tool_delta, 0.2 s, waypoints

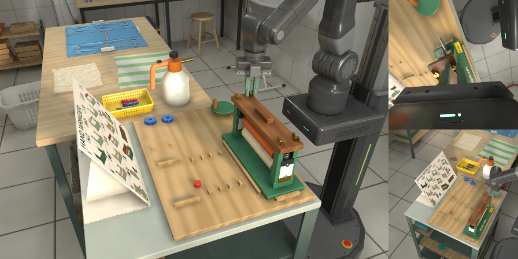R 181 535 986, 0 100 0, 100 0 -1, 13. Base. Camera 741, -1 57 82, 100 2 0

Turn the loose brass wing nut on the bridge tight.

R501500500500500512487 B500500500
